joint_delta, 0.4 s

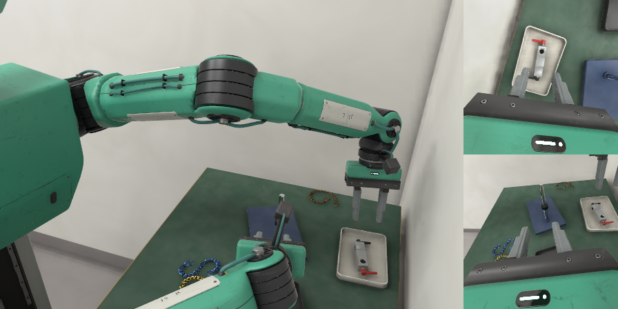R joints 78 1 -80 66 -47 59 -69, 569 249 180, -41 81 -43, 89 45 -1, 40. L joints 109 -2 122 73 74 76 -128, 676 497 125, 13 -24 -96, -90 -45 -1, 40. Torso joints 627. Base. Camera 848 -285 720, -49 71 -51, 82 57 0

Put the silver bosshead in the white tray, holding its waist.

done
